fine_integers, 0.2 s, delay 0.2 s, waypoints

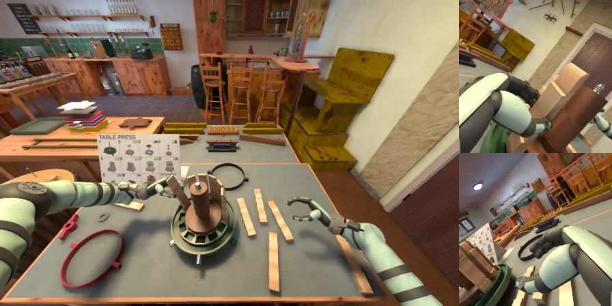R 424 -226 141, 1 99 -17, 100 -1 2, 43, tips 13 12 104, 20 67 105, 5 66 105. L 484 193 168, -48 -88 -5, -87 48 -9, 25, tips 13 -21 104, 20 -58 105, 6 -58 104. Base. Head 0 32. Camera 122 -1 632, 79 0 -62, 0 -100 0
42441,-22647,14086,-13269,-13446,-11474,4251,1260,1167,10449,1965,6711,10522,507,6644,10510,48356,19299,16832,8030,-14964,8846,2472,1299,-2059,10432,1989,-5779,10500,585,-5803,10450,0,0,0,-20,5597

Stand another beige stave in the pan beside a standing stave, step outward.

42441,-22647,14086,-13286,-13450,-11475,4287,1282,1166,10454,2055,6783,10520,503,6651,10506,48353,17499,16032,9433,-15995,7366,1106,1474,-4239,9737,1867,-4718,10208,529,-4857,10116,0,-1,-1,-48,5599
